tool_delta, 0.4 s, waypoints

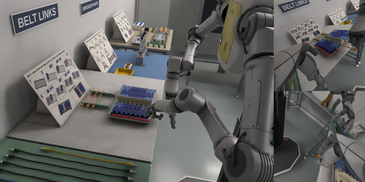R 232 668 1057, 0 100 0, -19 0 -98, 6, tips 16 35 134, 17 66 136, 7 47 80, -11 44 71. L 150 603 842, 4 97 25, 85 10 -52, 104, tips 9 10 133, 26 -110 135, 7 -113 135, -11 -44 71. Base. Camera 729, 3 48 87, 100 -6 0

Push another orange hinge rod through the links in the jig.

R496498516499501501501t500500500i499501500m500501500r500500500 L499499500t500500500i500498500m500500500r500500500 B499501501
